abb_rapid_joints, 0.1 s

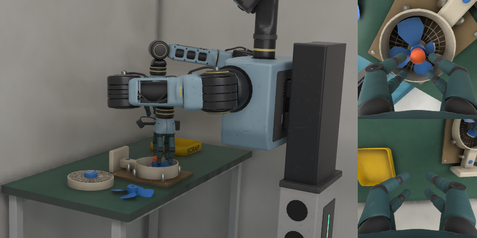R joints 94 43 -86 84 92 -97 -49, 539 -230 176, 0 0 -100, 0 100 0, 26, tips 19 -21 131, 19 21 131, -19 21 131, -19 -21 131. L joints 85 7 -94 92 84 -85 -143, 401 -59 64, 1 0 -100, 67 -75 0, 37, tips 19 27 131, 19 -27 131, -19 -26 131, -19 26 131. Torso joints 652. Base. Camera -572 1534 532, 49 -85 -18, -86 -51 4
T_ROB_R: MoveAbsJ [94.4,43.2,-86.2,83.5,92.4,-97.1,-49.4], vmax, fine, tool0;
T_ROB_R: g_MoveTo 26.0;
T_ROB_R: Set_thumb [18.6,-21.0,131.3];
T_ROB_R: Set_index [18.6,21.1,131.1];
T_ROB_R: Set_middle [-18.6,21.1,131.1];
T_ROB_R: Set_ring [-18.6,-21.2,131.2];
T_ROB_L: MoveAbsJ [84.9,7.0,-94.5,92.1,84.2,-85.0,-142.7], vmax, fine, tool0;
T_ROB_L: g_MoveTo 37.3;
T_ROB_L: Set_thumb [18.7,26.8,131.3];
T_ROB_L: Set_index [18.6,-26.7,131.5];
T_ROB_L: Set_middle [-18.6,-26.4,131.0];
T_ROB_L: Set_ring [-18.6,26.5,131.0];
Set_torso [652.5];
Set_base [0.0,0.0,0.0];

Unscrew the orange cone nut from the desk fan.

T_ROB_R: MoveAbsJ [94.5,43.2,-86.2,83.5,92.4,-97.2,-49.4], vmax, fine, tool0;
T_ROB_R: g_MoveTo 26.1;
T_ROB_R: Set_thumb [18.6,-21.0,131.7];
T_ROB_R: Set_index [18.6,20.6,131.4];
T_ROB_R: Set_middle [-18.6,20.6,131.4];
T_ROB_R: Set_ring [-18.6,-20.6,131.4];
T_ROB_L: MoveAbsJ [85.3,7.5,-94.6,92.8,84.6,-84.9,-149.3], vmax, fine, tool0;
T_ROB_L: Set_thumb [18.7,26.6,131.2];
T_ROB_L: Set_index [18.6,-26.7,131.4];
T_ROB_L: Set_middle [-18.6,-26.7,131.1];
T_ROB_L: Set_ring [-18.6,26.2,131.0];
Set_torso [651.6];
